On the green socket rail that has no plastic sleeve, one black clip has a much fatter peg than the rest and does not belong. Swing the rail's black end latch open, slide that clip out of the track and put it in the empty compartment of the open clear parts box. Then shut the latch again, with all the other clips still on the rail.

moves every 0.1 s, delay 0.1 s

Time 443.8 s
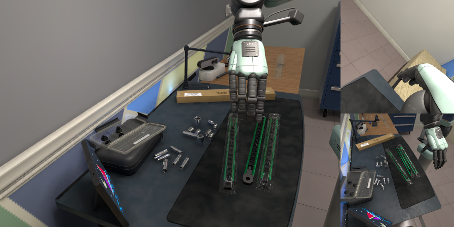C528 R541569386500600500485500401096t515488623i521606624m504606625r487607622l472604602e633492422

hold
Rm500498500
R500500500i498500500m500481499r500489501l500498501
Ri496500500m500456485r500458494l502476507
Ri495500500m502446462r502437467l506446496
Rm502460457r503451448l507440468
Ri498500500m502484470l505463455
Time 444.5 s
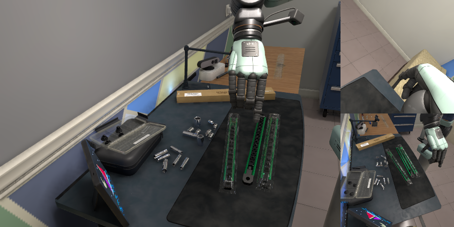C528 R541569386500600500485500401073t515488623i516604624m505548590r489542589l477548596e633492422

Rl501490466
Rm500499494l500500486
Rt500501500i500499500m500500496r500500495l500501494
R500502501500502500500t500512501i500489501m500500497
R501506503500506500500t500515501i500487501
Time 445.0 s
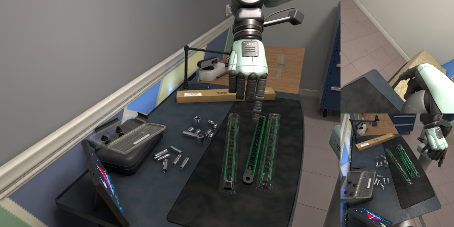C528 R541570386500600500484500401066t515492624i515601625m506544575r490540567l479539560e633492422

R502512505500512500500t500514501i500485501
R504518507500518500500t500513500i500486500
R504522509500522500500t500513500i500487500
R505524510500524500500t500513500i500488500
R504524510500524500500t500511500i500488500
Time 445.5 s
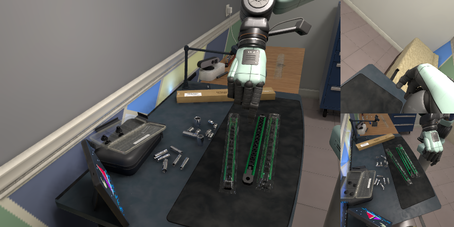C528 R542577388500600500461500408032t515514624i515578625m506544575r490540566l479539560e638491422

R505524510500524500500t500509500i500488500
R505524510500524500500t500509500i500493500
R505524510500524501500t500509500i500495500
R504524510501524501500t500503499i500495499
R504524510501524501500t501514496i502482495m500500497r500501498l500501498
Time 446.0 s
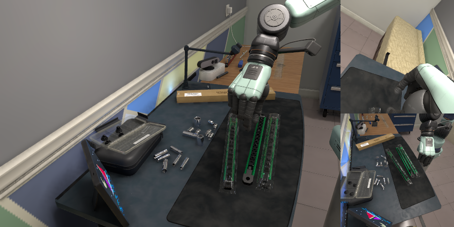C528 R544587393500600500432500427012t515527624i516566625m506544575r490540566l479539560e643490422

R505524510500524500500t500506499i500494499m500500499r500501499l500500499
R505524510500524500500t501514497i501490497m500500497r500500498l501500498
R505524510500524500500t500498501i499504502m500500501r500500501l501500501
R504524509500524500500t499493502i498509502m500500502
R504524510501524500500i498510503m500500502
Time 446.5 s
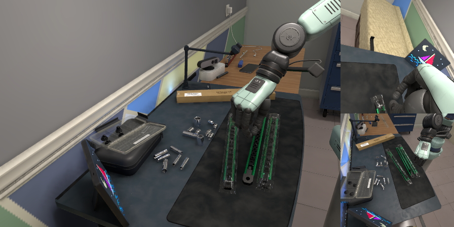C528 R545597397500600500411500454002t516534623i516559624m506544573r490540566l479539559e645489421

R504524510501524500500i499506501m500500501
R505524510501524500500
R505525509500524500500t500499500
R504525509500524500500
R504524509500524500500
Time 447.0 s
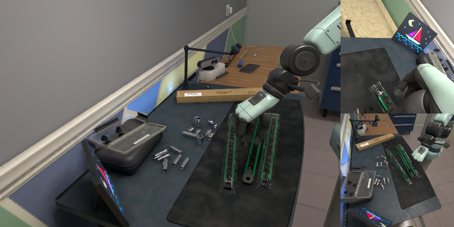C528 R547607401500600500401500487010t515529624i515564625m506544574r490540566l479539559e644490414

R504524510500524500500
R504523510500525501500
R504524510500525501500
R504524510501524500500
R504521509501522500500
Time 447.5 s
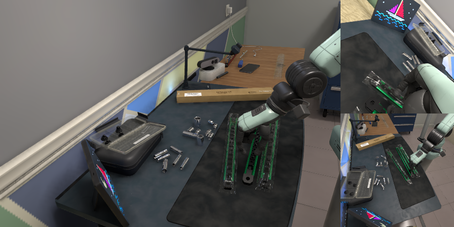C528 R549617405500600500402500522010t515529624i515564625m506544574r490540566l479539559e641496392

R503517508501518500500
R502511505500512501500
hold
R500502501500503500500
R500501500
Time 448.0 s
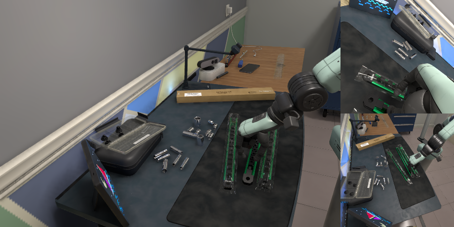C528 R549622407500600500408500538010t515529624i515564625m506544574r490540566l479539559e640502380

hold
hold
R501506501500499500500
R502513501500498500500
R502520502
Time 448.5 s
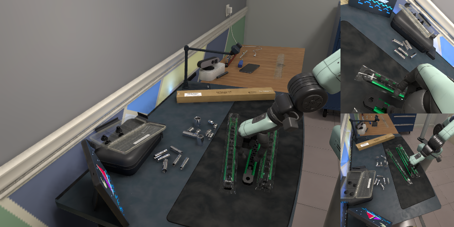C528 R550623407500600500408500538010t515529624i515564625m506544574r490540566l479539559e639502379

R502522501t500501500
R501520500t501506499i501495499m500500499r500500499l500500499
R500517500t500501500i501500500m500499500r500499500l500499500
R500512500t501506499i501495499m500500499r500500499l500500499
R500508500t500498500i499502500m500500501r500500501l500500501
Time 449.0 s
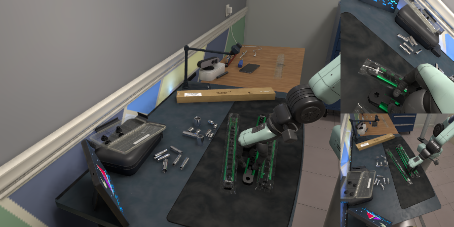C528 R550631408500600500407500537005t515532624i516562625m506543574r490540566l479539559e632505379

Rt500504499i500496499m500500499r500500499l500500499
Rt500504499i500496499m500500497r500500498l500500498
Rr500500497
Rt500504499i500497499m500500497r500500497l501500497
Rt500495502i499505502m500500502r500500502l500500502
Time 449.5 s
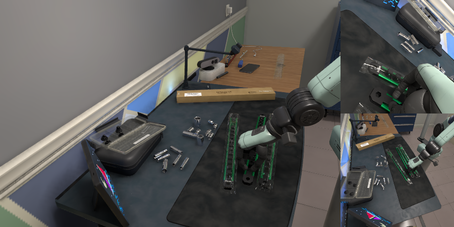C528 R550632408500600500407500537000t515537623i516557624m506544571r490540563l479539557e631505379

Rt500494502r500500502l500500502
Rt500501501i500500501m500500503r500500503l500500503
Rt500505500i501495500
Rt500506500
Rt500505500i500496500
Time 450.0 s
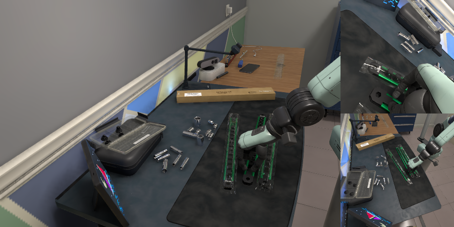C528 R550632408500600500407500537000t515537624i516557625m506543574r490540566l479539560e631505379

Rt500504500i500496500
Rt500504500i501495500
Rt500502500
Rt500505498i501495498m500500499r500500499l500500499
Rt500506498i500495498m500500497r500500497l500500498
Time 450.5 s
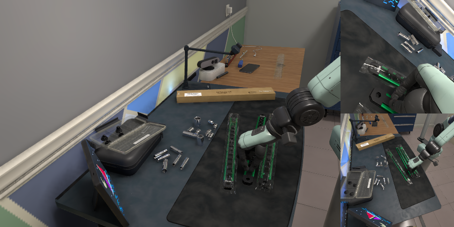C528 R550632408500600500407500537000t515541625i517553626m506544574r490540566l479539559e631505379

Rl500500497
Rm500500497r500500497
Rm500500497r499501498l501501498
R500499501
R501494502t500502499i500498499m500500501r500501500
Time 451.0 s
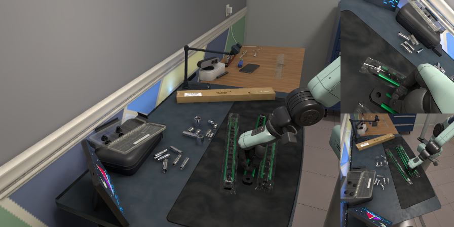C528 R550632408500600500407500537000t515542624i516553626m506544569r490541562l479540556e631505379

R502488504t500496500i500503500m500500504r500500502l500500502
R503483505t500490500i499508500m500500505
R503482505r500500502
R503487503r500500502l500500502
Rr500500502
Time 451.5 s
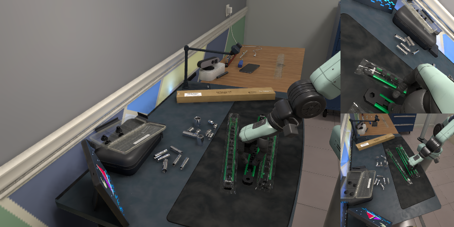C528 R551626409500600500407500537004t515533624i516561625m506544574r490541564l479540558e636502381

hold
Rl500499501
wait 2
Rt500499501i500503501
Rt500490502i499514502
Rt500474502i499529501
Rt500463499i500536498
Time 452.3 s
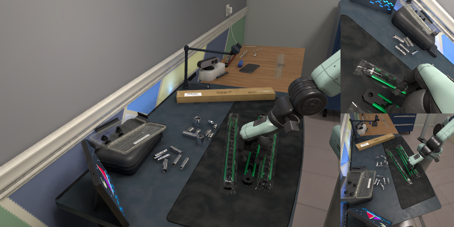C528 R551626409500600500407500537024t515521626i515576628m506544574r490541566l478539560e637502381

Rt500467497i500529496
hold
hold
hold
hold
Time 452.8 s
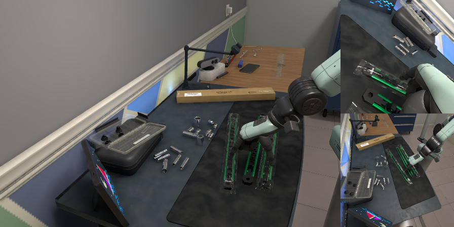C528 R551626409500600500407500537071t515488623i515605624m506544574r490541566l478539560e637502381

hold
Rt500510501i500491502
Rt500516501i500483498
Rt500514498i500484496
Rt500511492i500487488
Rt501512485i502488485
Rt501510486i502490489
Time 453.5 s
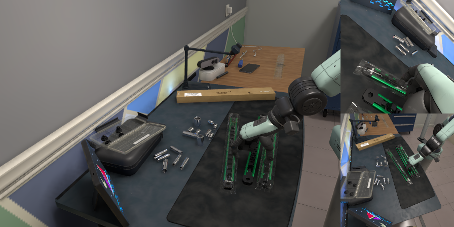C528 R551626409500600500407500537040t515508619i515582616m506544574r490541566l478539560e637502381

Rt501511490i501490495
Rt501511496i501491499
Rt501514498i501488499
Rt501509499i501495499
Ri501495500
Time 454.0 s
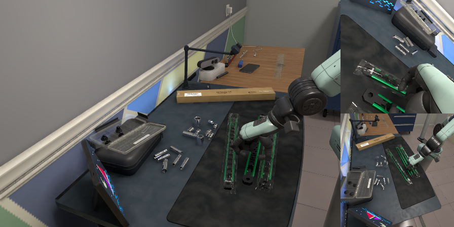C528 R551626409500600500407500537012t517527607i517565608m506544574r490541566l478539560e637502381

Rt500503500
Rt499496499i500497499l501500499
Rt500504497i501490496m500500498r500500498l501501498
Rt500501500i500499500m499500500r500500501l501500500
Rt501506499i501496499m500500499r500500499l500500499
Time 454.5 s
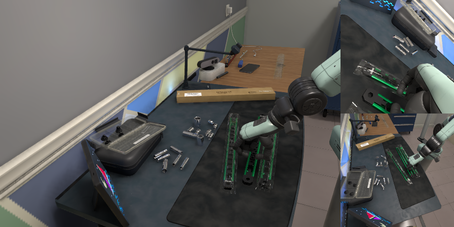C528 R551626409500600500407500537005t517531605i519557606m506544573r490541565l479539559e637502381

Rt500500502i499505502m500500501r500500501l500500501
Rm500500501
Rl500500501
hold
hold
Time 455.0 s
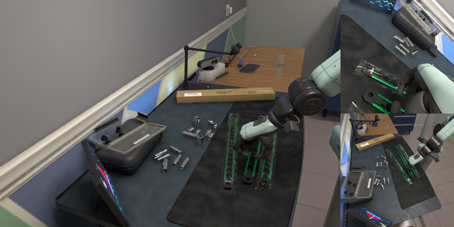C528 R551626409500600500407500537006t517532607i518562608m506544574r490541566l479539560e637502381

R500504500
R500508500
R500513500
R500515501
R500517500
R500517500
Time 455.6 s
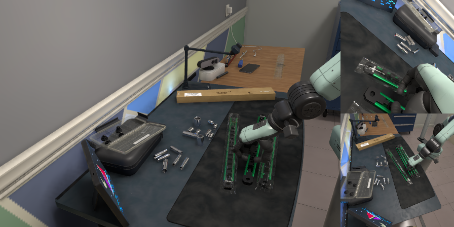C528 R551630410500600500407500537006t517532607i518562608m506544574r490541566l479539560e632503381

R500516500
R500514500
hold
R500505500
hold
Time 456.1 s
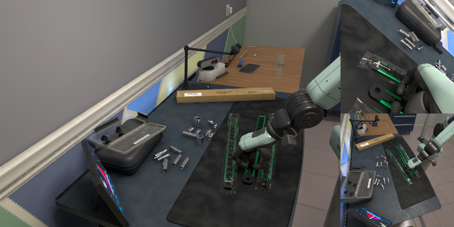C528 R551635410500600500407500537006t517532607i518562608m506544574r490541566l479539560e628505380

hold
hold
R500503499
R500507499
R499509499
R499509500
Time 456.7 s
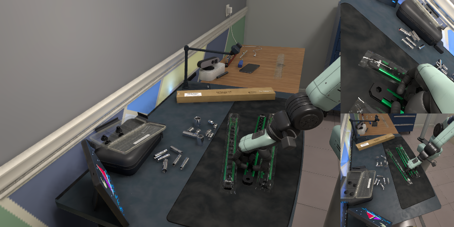C528 R551637409500600500407500537006t517532607i518562608m506544574r490541566l479539560e626506380

hold
R500503500
hold
Rt501500500
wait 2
Rt500505500i500496501
hold
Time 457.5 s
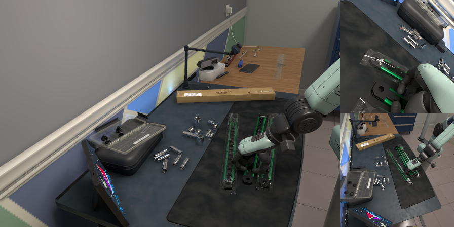C528 R551638409500600500407500537004t518533606i518561607m506544574r490541566l479539560e625507380

Rt500502501i501496501
Rt500498500
Rt500501499i500498499l500500499
Rt500504498i500497498m500500497r500500497l500500497
Rt500505498i500496498l501500497
Rt501506498i501495498m500500497r500500497
Rm500500497r500500497l501501498
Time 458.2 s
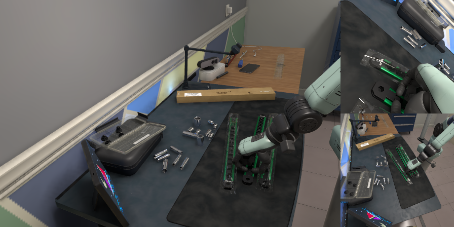C528 R551638409500600500407500537002t517534606i518558607m506544571r490540563l479539557e625507380

Rm500500497l501501498
Rm500500497r500500497l500500498
Rm500500497r500500497l500500498
hold
Rm500500497r500501497l500501498
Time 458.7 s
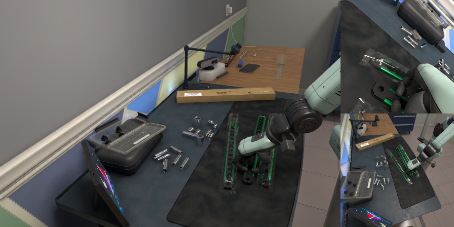C528 R551638409500600500407500537002t517534606i518558607m506544566r490540559l479540553e625507380

hold
R500500500
R500498499m500501498r499501499l500501499
R500495498
R499493497
R498490496
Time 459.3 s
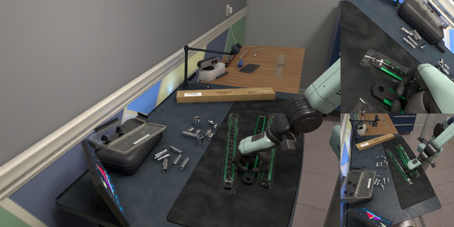C528 R551637409500600500407500537003t517534607i518558608m506545563r490542556l478542551e626506380

R498489495
R497488493
R497489493
R498492494
R499496497i501496498r500501499
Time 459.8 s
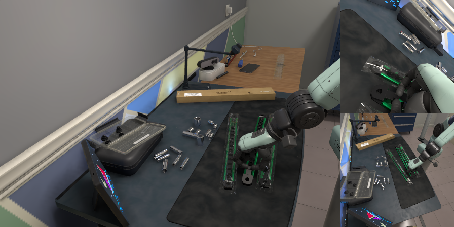C528 R550633406500600500407500537000t518535606i519557607m506545563r490542556l478542551e631506378

hold
Rt500505497
hold
hold
R499497498
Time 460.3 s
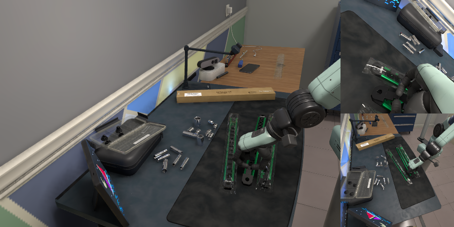C528 R550632406500600500407500537000t518535606i519557607m506545563r490543556l478542551e631506378

R497494495
R496491491
R495490489i500496499
R494490487
R493492486t501504499
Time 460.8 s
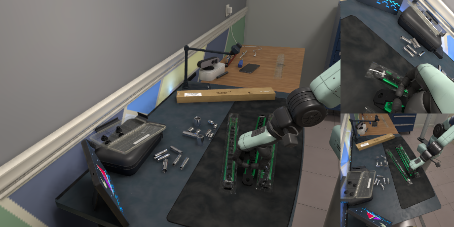C528 R548629403500600500407500537000t517537605i519556607m506545563r490543556l478542551e635506375

R493494484i501495498
R493496484
R493499485500499500500
R494500487t500506497
R495501491
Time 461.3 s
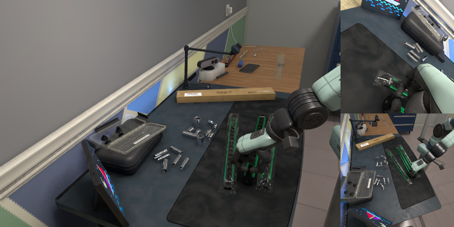C528 R546628396500600500407500537000t518536606i519555608m506545563r490543556l478542551e637508371

R498500495
hold
hold
hold
R500500500t500503499i500497498
Rt501500500i500499500
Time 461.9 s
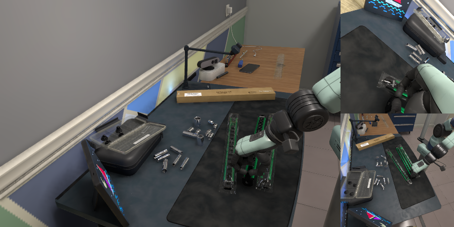C528 R545628395500600500407500537000t518537606i519556608m506545563r490543556l478542551e637509370

Rt500498500i500502500
Rt500496501i500504500
Rt499492499i499509499m500499503r500499502l500499501
Rt500493502m500499506r500497503l500500503
Rt500497500m500500506r500498506l501498505
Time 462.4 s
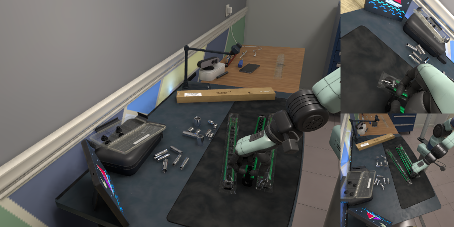C528 R545628395500600500407500537008t518530606i518562608m506544565r490542557l478541552e637509370

Rm500500506r500499504l500499503
Rm500500505l501498503
R500499500m500500504r500500502l501499503
R500496501
R501491501r500500502
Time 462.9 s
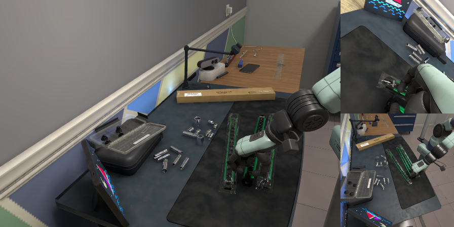C528 R545628395500600500407500537011t518529607i517566607m506544573r490540563l479539558e637509370

R502487503m500500501r500500502l500500502
R503484505r500500502
R502486506r500500502l500500501
R502491504
hold
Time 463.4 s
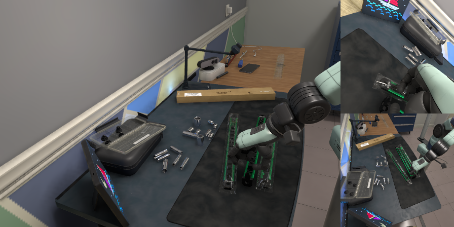C528 R546623397500600500407500537011t518529607i517566607m506544574r490540566l479539560e641506372

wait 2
Ri500500501
Rt500497504i499504506
Rt500487513i497516515
Rt500475517i497530515
Rt500467512i499533508
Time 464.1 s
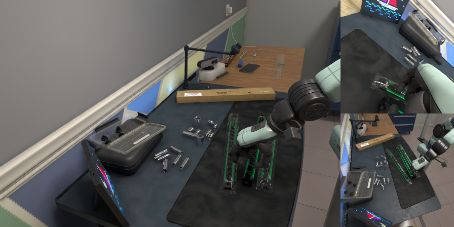C528 R546622397500600500407500537025t518520616i515578620m506544574r490540566l479539560e641506372

Rt500473504
Rt497486499
Rt497494498
hold
Ri500502499
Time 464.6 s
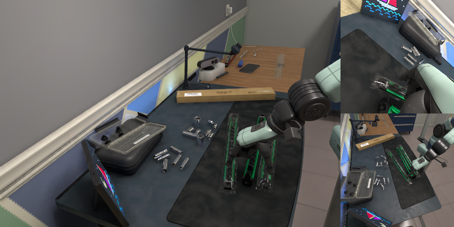C528 R546622397500600500407500537069t515489623i515603624m506544574r490540566l479539560e641506372

hold
hold
hold
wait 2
R500499501500504500500t500505501i500499500
R500499501501509500500t500510502i500496501m500500499r500500499l500500499
